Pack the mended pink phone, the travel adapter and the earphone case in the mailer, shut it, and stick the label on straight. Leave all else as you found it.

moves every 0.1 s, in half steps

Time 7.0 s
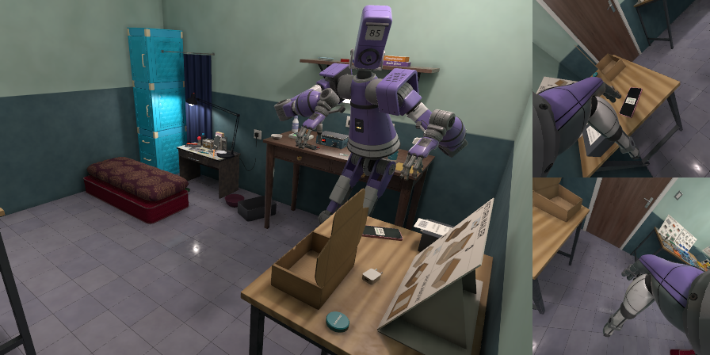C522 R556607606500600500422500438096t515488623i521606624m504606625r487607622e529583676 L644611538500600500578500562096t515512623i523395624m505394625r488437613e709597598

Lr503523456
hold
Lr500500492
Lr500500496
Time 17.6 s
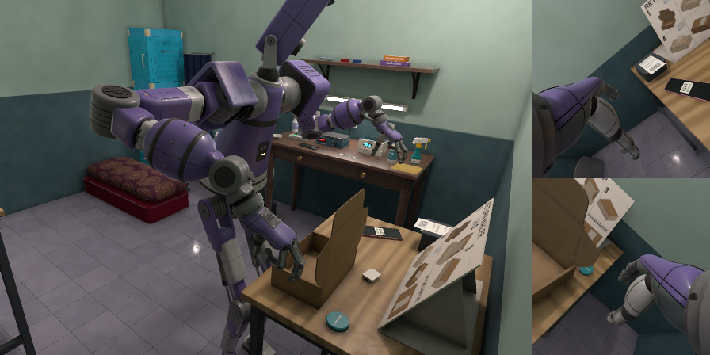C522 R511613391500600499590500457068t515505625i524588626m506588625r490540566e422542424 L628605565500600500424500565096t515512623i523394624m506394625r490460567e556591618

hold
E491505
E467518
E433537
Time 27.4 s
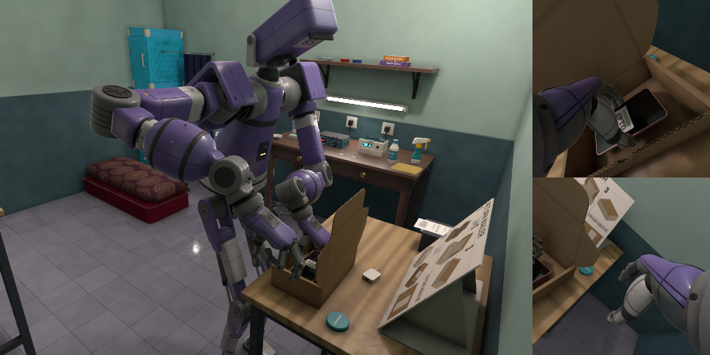C522 R511614391500600499590500457068t515505625i524588626m506588625r490540566e422542424 L542652447501600500420501559067t516496624i524414625m506414625r490457556e553615530

L500528500e499502507
L499524502t501486500i499509500m500506500e498504506
L500512500t500495500i500503500m500502500
Lt500501500i500499500m500499500
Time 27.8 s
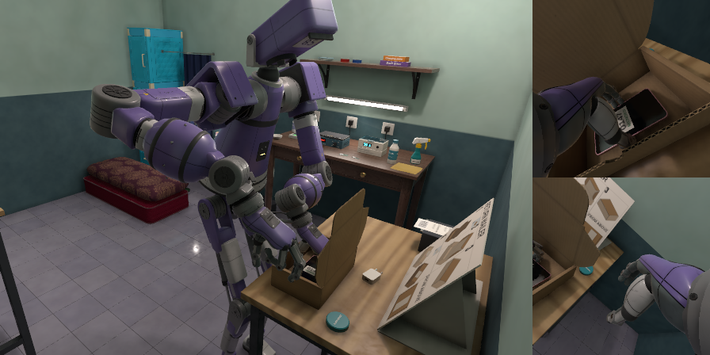C522 R511613391500600499590500457068t515505625i524588626m506588625r490540566e422542424 L542657447501600500420501559068t516496624i524414625m506414625r490457556e553615531

Lt500501500i500499500m500499500
Lt500501500i500498500m500498500
Lt500502500i500497500m500497500
Lt500504500i500494500m500495500r500501501
Lt500503500r500501505
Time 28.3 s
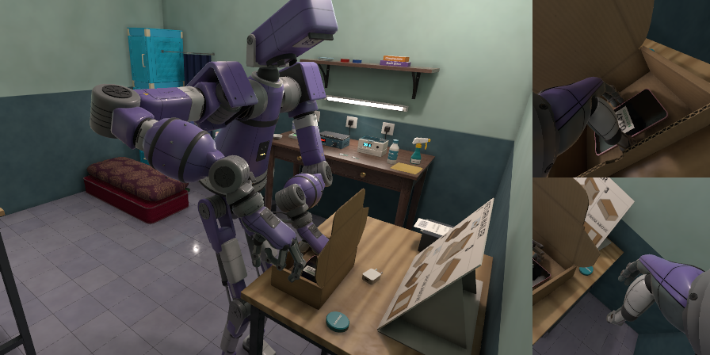C522 R511613391500600499590500457068t515505625i524588626m506588625r490540566e422542424 L542657447501600500420501559078t516501624i524408625m506409625r490458557e553615531

Lt499500500m500497500r500501505
Lr500501505
Lr500501505
Lt500499500r500501504
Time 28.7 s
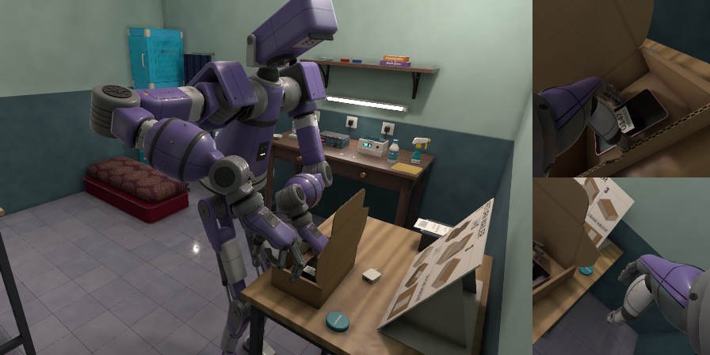C522 R511613391500600499590500457068t515505625i524588626m506588625r490540566e422542424 L542657447501600500420501559079t515501624i524407625m506407625r490459564e553615531

Lr500501503
hold
hold
L500478503
L502452504
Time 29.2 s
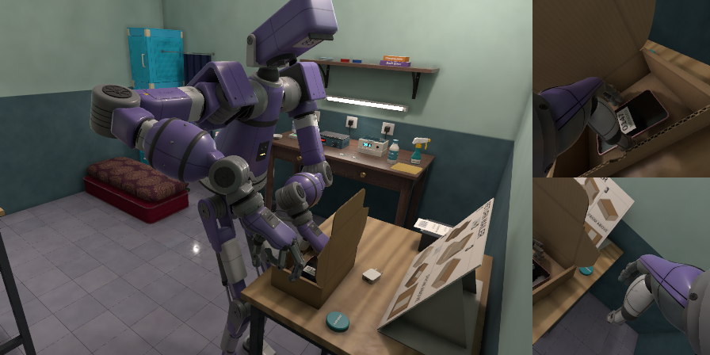C522 R511613391500600499590500457068t515505625i524588626m506588625r490540566e422542424 L542654447501600500420501560078t515500624i524407625m506407625r490460566e553615531

L506424508498504499500
L510412516500508500500e529488496
L525418536500518500500
L536442556500526500500
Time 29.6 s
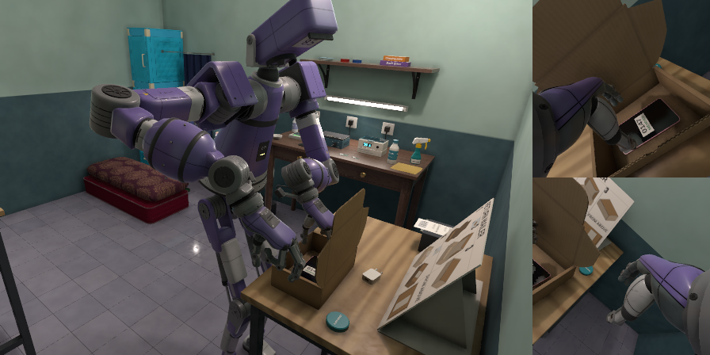C522 R510613391500600499590500457068t515505625i524588626m506588625r490540566e422542424 L546638452501600499425502566078t515500624i524407625m506407625r490460566e559613532

L546472573500534500500
L550494581499538502500
L553504581499538502500e577476614
L552502578500538500500t500499500i500501500e577462614
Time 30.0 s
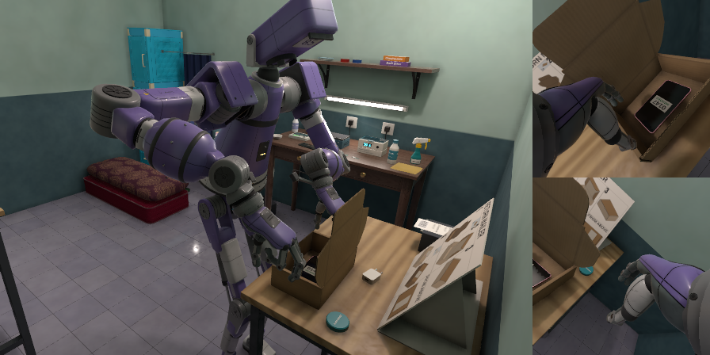C522 R511613391500600499590500457068t515505625i524588626m506588625r490540566e422542424 L556636468500600497445502584078t515500624i524407625m506407625r490460566e574611551

L559498576500538500500
L562498570500538503500t500498500i500502500m500502500
L571502565500538503500t500494500i500502500m500503500
L575506557499540502500t500498500i500502500
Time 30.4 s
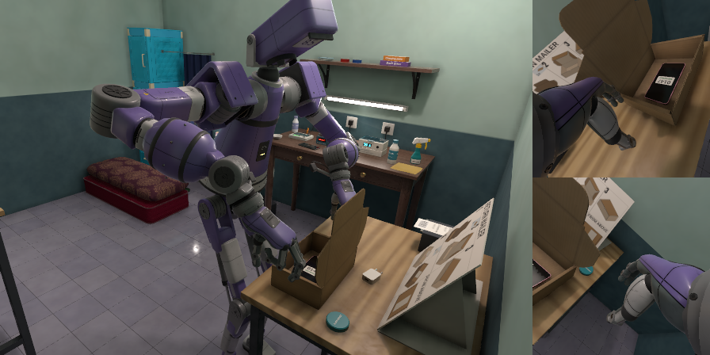C522 R511613391500600499590500457068t515505625i524588626m506588625r490540566e422542424 L569636482499600498470502595072t515496624i524409625m506409625r490460566e587599574

L578512544500540500500
L577512530500538500500t500500501i500502500m500501500
L576510509500536503500t500499500
L572510492500536503500t500498500i500502500m500502500
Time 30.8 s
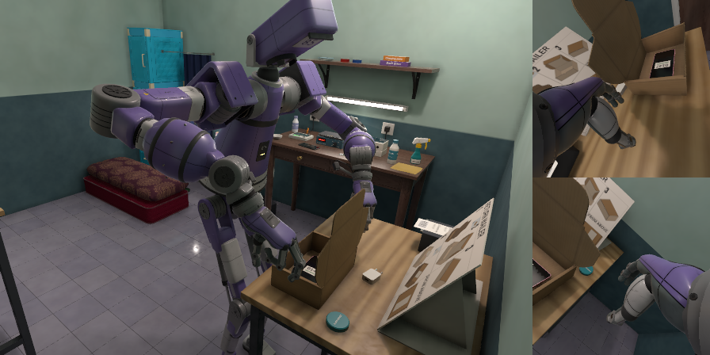C522 R510613391500600499590500457068t515505625i524588626m506588625r490540566e422542424 L584638487498600498497502600070t515496625i524411625m506410625r490460566e594585586

L564508473500538500500t500496500
L552506460500538500500t500499500i500502500m500502500
L538506448500540500500t500497500i500502500m500502500
L524508440501540498500t500492500i500505500m500504500r500499498
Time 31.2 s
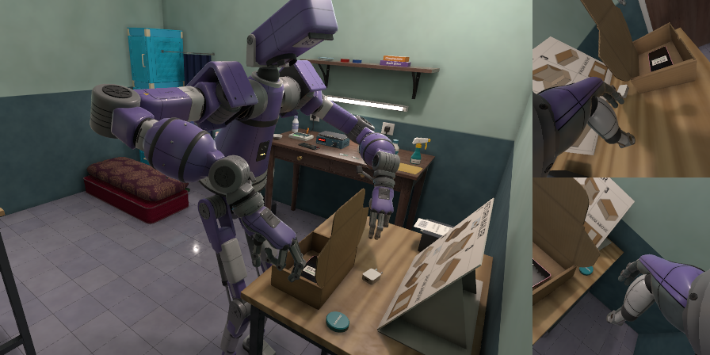C522 R511613391500600499590500457068t515505625i524588626m506588625r490540566e422542424 L594640478497600499524502597065t515493625i524413625m506413625r490460566e599582577

L506508434501538498500t500498500i500501500m500501500r500500501
L491508433501538498500t500493500i500504500m500504500r500500499
L479510428500538497500t500503500i500499500m501500500r500500501
L474510426501540496500e494504401
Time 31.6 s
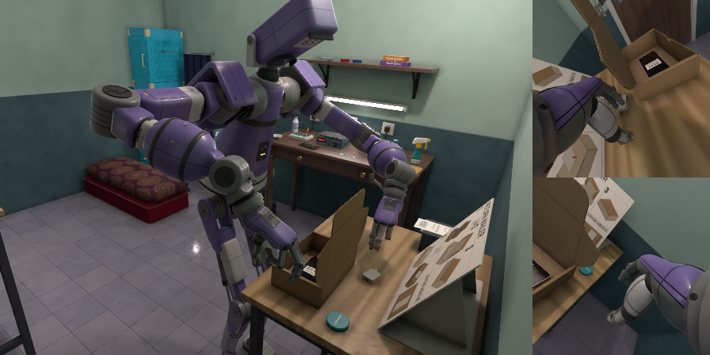C522 R511613391500600499590500457068t515505625i524588626m506588625r490540566e422542424 L592642464498600500549501587058t515489625i524416625m506415625r490460565e600585559

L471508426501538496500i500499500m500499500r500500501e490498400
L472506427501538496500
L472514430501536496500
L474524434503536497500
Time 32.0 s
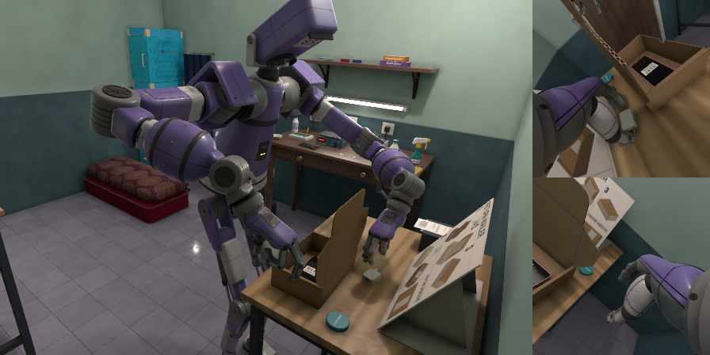C522 R511613391500600499590500457068t515505625i524588626m506588625r490540566e422542424 L587644449501600501571498570062t515492625i524415625m506415625r490460566e596585537

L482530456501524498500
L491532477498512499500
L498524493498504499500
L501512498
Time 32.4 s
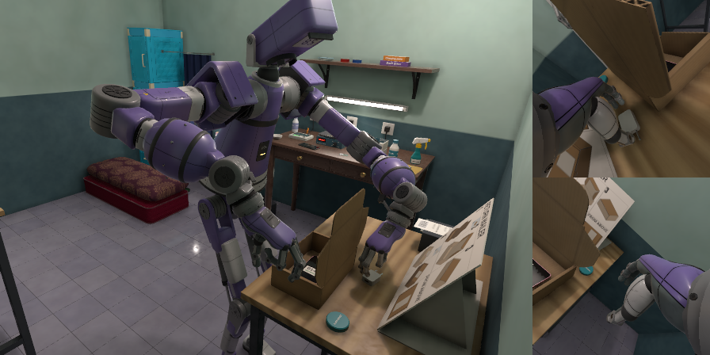C522 R511613391500600499590500457068t515505625i524588626m506588625r490540566e422542424 L585649445501600501577498564062t515492625i524415625m506415625r490460566e591586527

hold
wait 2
L500500500
L500500497
L494502485500502500500
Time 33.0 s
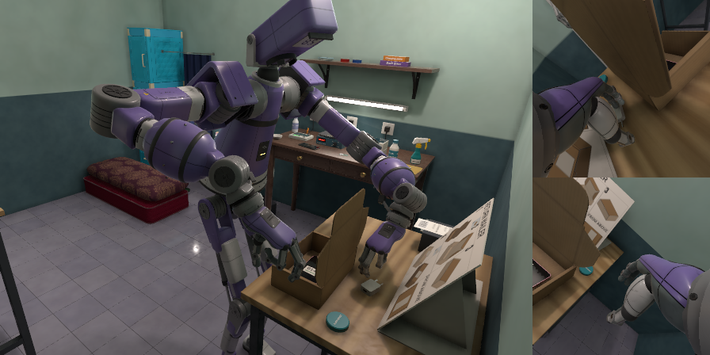C522 R511613391500600499590500457068t515505625i524588626m506588625r490540566e422542424 L585650444502600501577498564062t515492625i524415625m506415625r490460566e590586527

L489506470500506500500
L485508459500508500500
L485508456500508500500
L487506460501506498500
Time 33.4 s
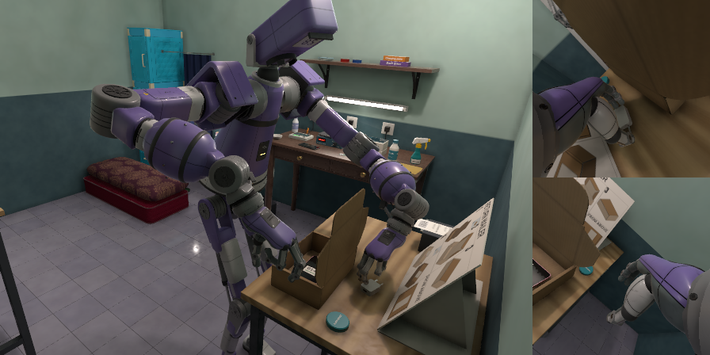C522 R510613391500600499590500457068t515505625i524588626m506588625r490540566e422542424 L582651437501600501580498560062t515492625i524415625m506415625r490460566e584584516

L490504471501504498500
L493502484498504499500
L498500493498502499500
hold
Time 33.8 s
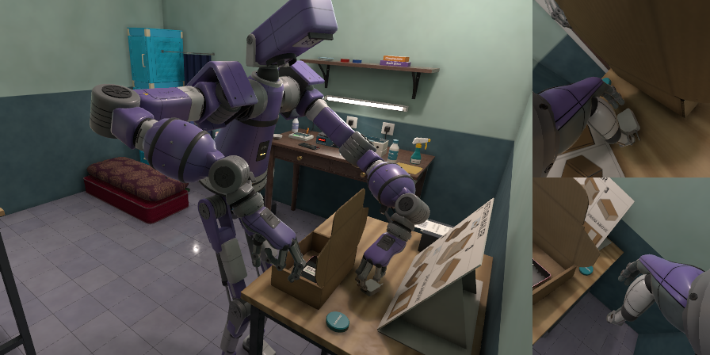C522 R511613391500600499590500457068t515505625i524588626m506588625r490540566e422542424 L581652433502600501581498558062t515492625i524415625m506415625r490460566e580583510

hold
L498500499
hold
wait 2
L498512499501500498500
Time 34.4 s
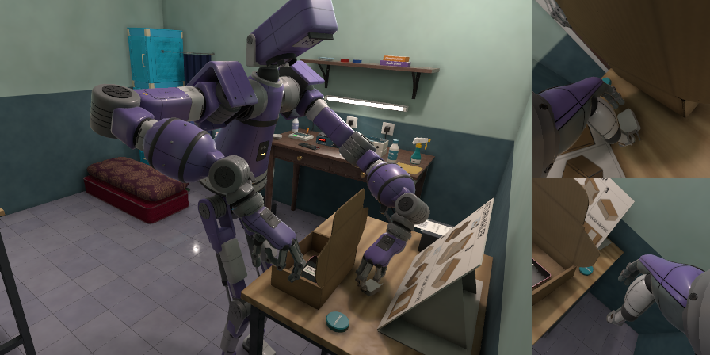C522 R511613391500600499590500457068t515505625i524588626m506588625r490540566e422542424 L581652433502600501581498558062t515492625i524415625m506415625r490460566e580582510

L498522496504500495500
L498526496e481492476
L500522497e485492480
hold
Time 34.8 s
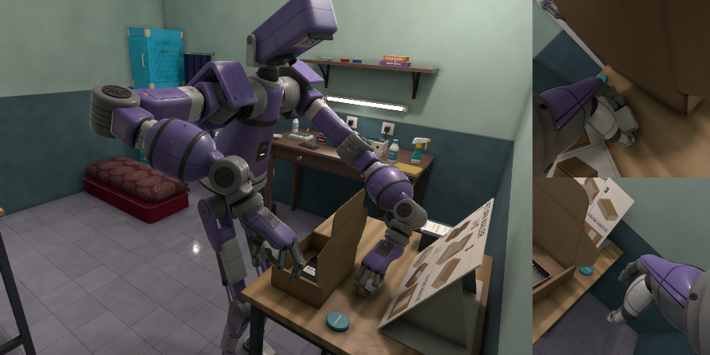C522 R510613391500600499590500457068t515505625i524588626m506588625r490540566e422542424 L581656432504600503581495558062t515492625i524415625m506415625r490460566e577581506

hold
L500500500
Lt500495500i500506500m500506500
Lt500489500i500511500m500511500
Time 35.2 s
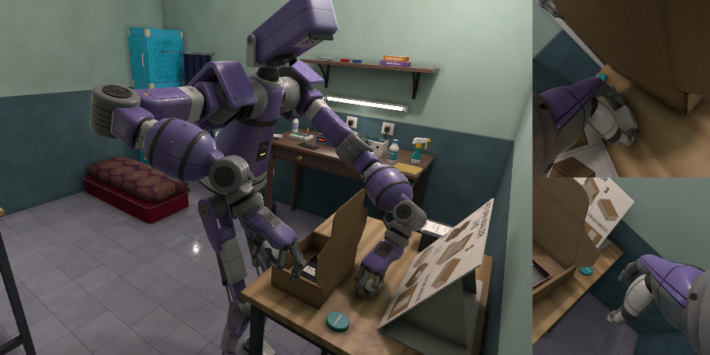C522 R511613391500600499590500457068t515505625i524588626m506588625r490540566e422542424 L580657432504600503581495558056t515489625i524418625m506418625r490460566e576581506

Lt500489500i500512500m500512500
Lt500498500i500501500m500501500
Lt500494499i499502499m500501499r500500499
Lt501487498i499504499m500504498r500500497
Lt501485497i499507499m500507498
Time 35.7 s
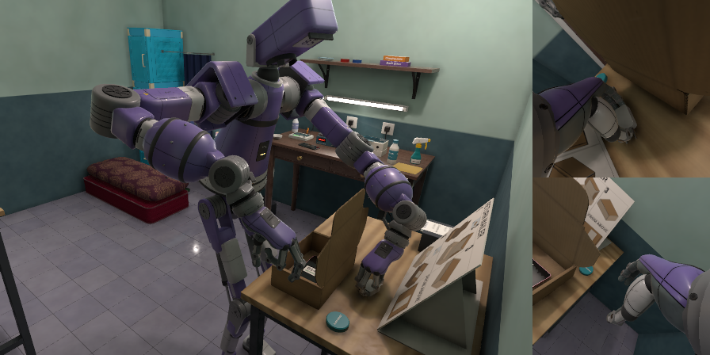C522 R511613391500600499590500457068t515505625i524588626m506588625r490540566e422542424 L580657432504600503581495558044t515483624i523423625m506423625r490460565e576582506

Lt501485497i500509499m500509498r500500497
Lr500500497
hold
Lt501485498r500500497
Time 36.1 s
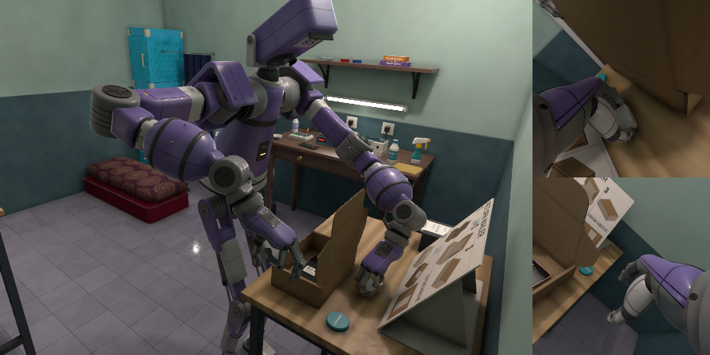C522 R511613391500600499590500457068t515505625i524588626m506588625r490540566e422542424 L580657432504600503581495558043t515483624i524424625m507424625r490460561e576582506

hold
Li499508499r500499497
L503488503
L505464507500498500500
